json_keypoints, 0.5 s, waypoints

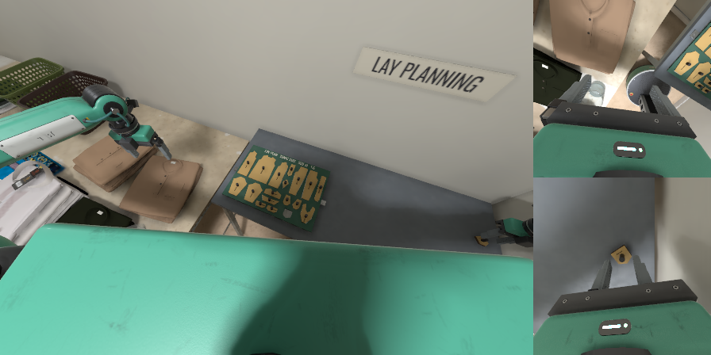R 333 -844 47, 0 -1 -100, -36 -93 0, 40. L 485 437 250, 0 0 -100, 0 -100 0, 110. Base. Camera 121 4 746, 52 4 -86, 7 -100 0
{"right": {"points": [332.3, -843.4, 167.1, 343.5, -815.7, 47.0, 322.0, -872.2, 47.2]}, "left": {"points": [485.4, 436.7, 370.2, 485.4, 371.7, 250.2, 485.3, 501.7, 250.2]}, "base": [0.0, 0.0, 0.000]}

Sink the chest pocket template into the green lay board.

{"right": {"points": [331.5, -842.5, 141.0, 342.7, -814.9, 20.9, 321.2, -871.5, 21.2]}, "left": {"points": [485.6, 436.6, 370.1, 485.5, 371.5, 250.2, 485.5, 501.5, 250.1]}, "base": [0.0, 0.1, 0.000]}
